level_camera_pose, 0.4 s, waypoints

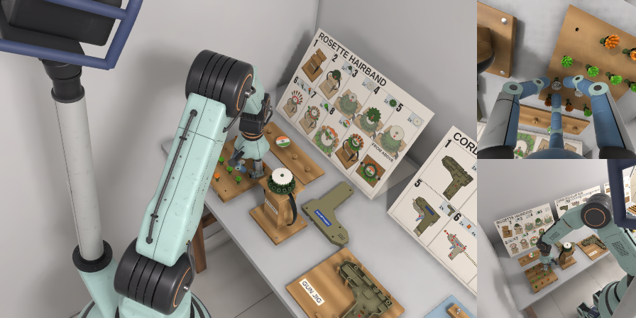R 33 1104 893, 0 100 -1, -42 1 91, 26, tips 0 -21 146, 18 11 146, -19 11 146. Base. Camera 1959, 0 76 65, 100 0 0
R508776473500600499458501591026t500500500i500500500m500500500 B500500500

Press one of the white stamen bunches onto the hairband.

R508777473500600499458501591026t500502500i499499500m501499500
